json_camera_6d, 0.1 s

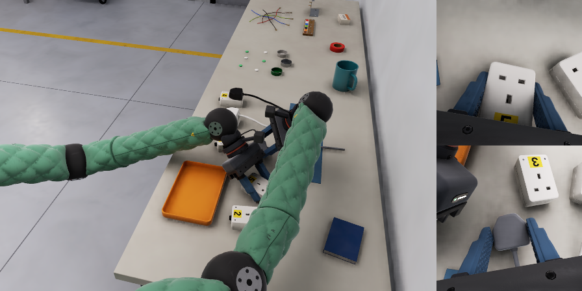R 127 2 1103, -57 46 68, -16 -88 46, 46. L 120 119 1013, 54 84 8, -66 48 -57, 54. Camera 1613, 1 -76 -65
{"right": {"position": [0.127, 0.002, 1.103], "rotation": [-0.807, -0.153, -0.571, -0.157, -0.876, 0.456], "gripper": 0.046}, "left": {"position": [0.120, 0.119, 1.013], "rotation": [0.517, -0.261, -0.816, -0.663, 0.481, -0.574], "gripper": 0.054}}

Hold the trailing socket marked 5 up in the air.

{"right": {"position": [0.126, 0.002, 1.102], "rotation": [-0.807, -0.153, -0.571, -0.157, -0.876, 0.456], "gripper": 0.036}, "left": {"position": [0.120, 0.119, 1.013], "rotation": [0.516, -0.259, -0.816, -0.664, 0.481, -0.573], "gripper": 0.045}}
